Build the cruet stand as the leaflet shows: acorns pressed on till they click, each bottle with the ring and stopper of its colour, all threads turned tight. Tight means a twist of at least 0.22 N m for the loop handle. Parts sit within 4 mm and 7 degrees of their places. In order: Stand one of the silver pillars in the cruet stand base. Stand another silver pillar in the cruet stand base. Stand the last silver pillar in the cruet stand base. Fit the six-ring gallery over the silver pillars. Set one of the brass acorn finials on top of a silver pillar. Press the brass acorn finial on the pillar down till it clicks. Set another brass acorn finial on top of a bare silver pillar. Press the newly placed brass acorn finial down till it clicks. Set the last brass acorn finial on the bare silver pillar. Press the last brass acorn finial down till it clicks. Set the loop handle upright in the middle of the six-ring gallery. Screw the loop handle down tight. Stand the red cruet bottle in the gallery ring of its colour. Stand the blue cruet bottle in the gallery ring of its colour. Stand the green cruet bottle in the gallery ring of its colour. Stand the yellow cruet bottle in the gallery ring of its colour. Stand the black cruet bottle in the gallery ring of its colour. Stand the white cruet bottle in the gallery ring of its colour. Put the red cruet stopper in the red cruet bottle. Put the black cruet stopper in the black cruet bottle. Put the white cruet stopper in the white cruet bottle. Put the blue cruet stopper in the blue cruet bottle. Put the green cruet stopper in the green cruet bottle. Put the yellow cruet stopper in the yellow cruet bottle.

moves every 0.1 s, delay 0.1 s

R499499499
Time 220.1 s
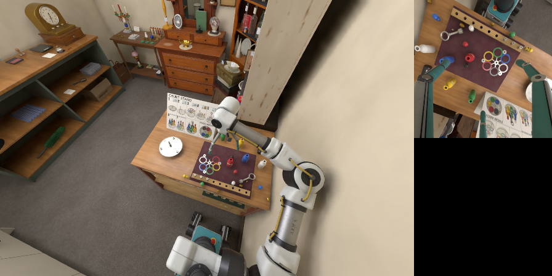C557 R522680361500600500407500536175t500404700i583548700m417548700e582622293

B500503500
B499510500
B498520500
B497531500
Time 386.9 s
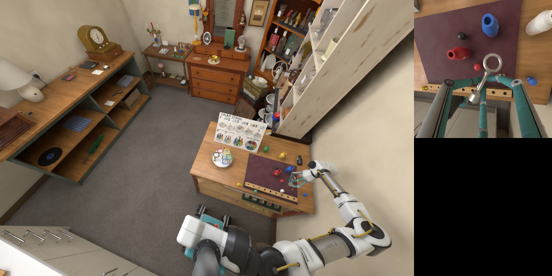C556 R653764332472596503567522429015t500489700i512505701m485511701e642658250

R430477533522464521500t500506499i497498497m503496498e496510518
R428483534525464521500
R427488534528465521500
R426492534532466521500t500500501i502504501m501499500
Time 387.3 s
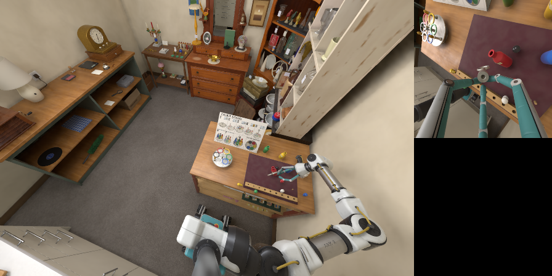C556 R625755345444582509579556476007t500494699i509503698m487508699e641661256

R427496534534468520500e490531525
R427498535537470520500m501499500e487534526
R426499535539472519500e484538529
R425500535541475518500e481547527
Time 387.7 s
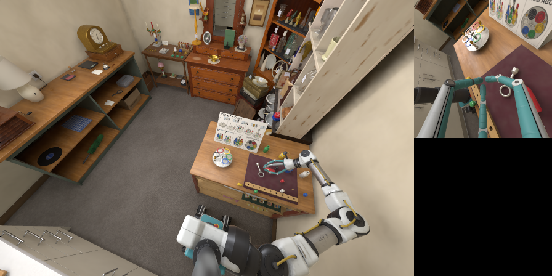C556 R603753356425565514566571523009t500494700i511507699m488507699e637672264

R424501535542478518500e476556525
R424501535543481517500e470564523
R424502535543484516500e463567524
R425502535543487515500e457564526
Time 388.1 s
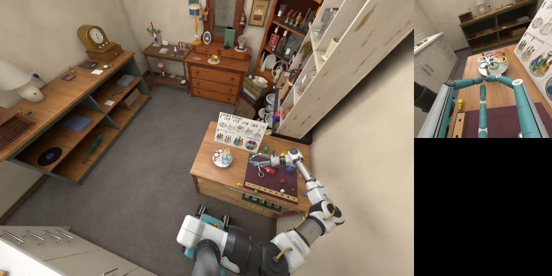C557 R574752370409537518537556574009t500494700i511507699m489507699e629691272

R424503534542490515500e452556530
R424504535540493514500e446550533
R425504534537496513500e440546534
R433505530531498511500
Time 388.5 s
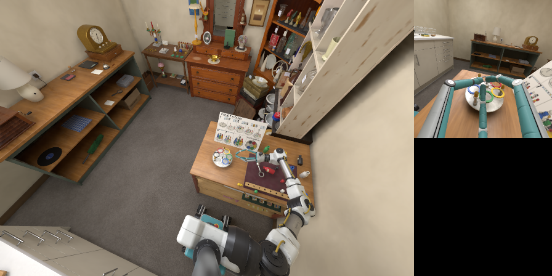C557 R552752380403515519522526594009t500494700i511507699m489507699e612708282

R444507524524499508500
R464510515516500505500
R480512508
R493509502
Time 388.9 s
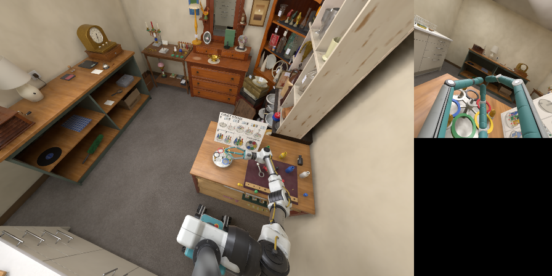C557 R535754387402500520520502598009t500494700i511507699m489507699e597715290

hold
hold
hold
hold
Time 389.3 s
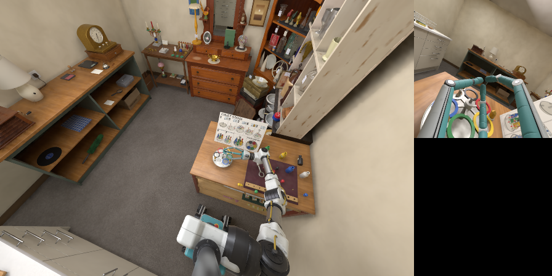C557 R535756388402500520520500598009t500494700i511507699m489507699e596715291

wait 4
R499488499t500491499i502501500m499501500
R503480498501500498500t500486499i507504500m494504500
R517481493503500491500t500488500
R534491488506500482500m495503500e540483479
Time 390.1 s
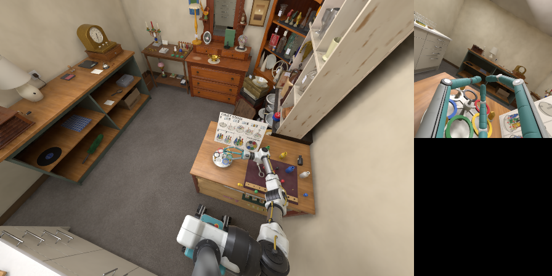C557 R535753388402501520520500598022t500483699i515509699m485509699e601715288

R550502483509499473500m498501500e547475475
R559508481512497466500t500499500e549468474
R560512480513495462500
R558512481512493460500
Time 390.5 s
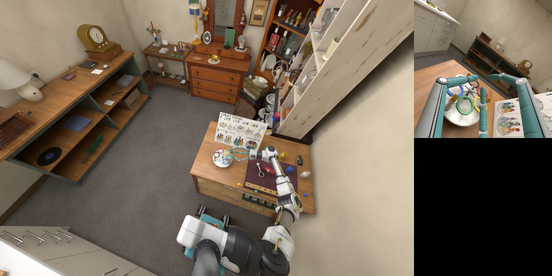C557 R555756382408533520514481597029t500479700i518511699m482511699e616706279

R554513482511491460500
R552513483510489460500
R550514483509487460500
R550514483508486460500e518472491
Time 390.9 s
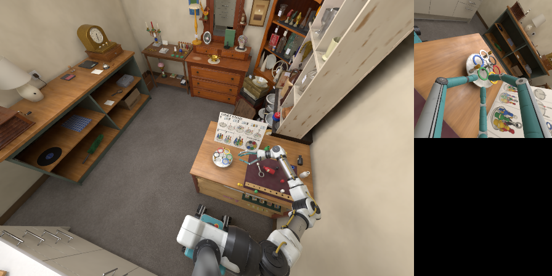C557 R572762377426565518495468595029t500479699i518511699m482511699e626696273

R550515483506485460500e514474494
R551517483504484460500
R552520483502483461500
R553523483501482462500
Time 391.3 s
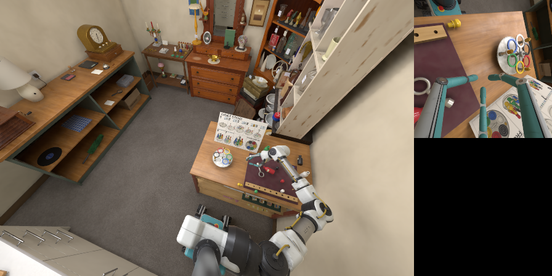C557 R594771371464592512460473588029t500479699i518511699m482511699e630688272

R550524484499483466500
R544525485498486471500
R529522490498491481500
R515519494499495489500
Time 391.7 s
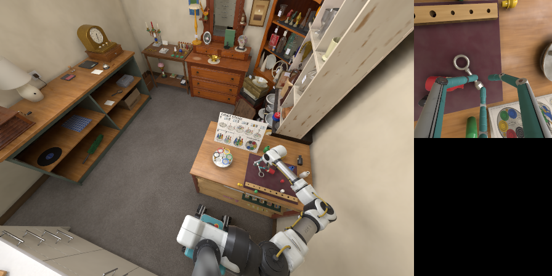C557 R610779366493599508440490580029t500479699i518511699m482511699e630688272

R505512497
hold
hold
hold
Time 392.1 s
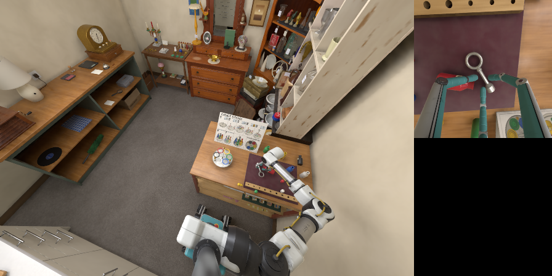C557 R613784365499600507438494578029t500479699i518511699m482511699e630689272

hold
R498503500
R498508500
R499512500e498502502
R499513499
